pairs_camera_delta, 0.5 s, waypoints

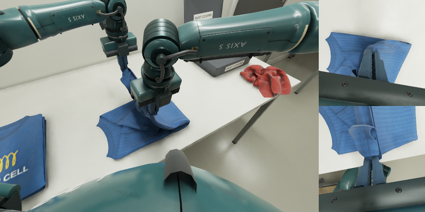R -17 7 415, -9 54 84, 87 -36 33, 4. L -139 -151 557, -4 62 78, 87 -36 33, 3. Base. Head 6 49. Camera 1319, 0 -66 -75

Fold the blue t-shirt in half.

R: position x=+1 y=+2 z=+0 rotation rx=-0.4 ry=+0.1 rz=-0.1 grip=-3 | L: position x=-1 y=-1 z=+1 rotation rx=+0.5 ry=-0.5 rz=+0.1 grip=-3 | base forward=-9 left=+13 turn_left=+0.0
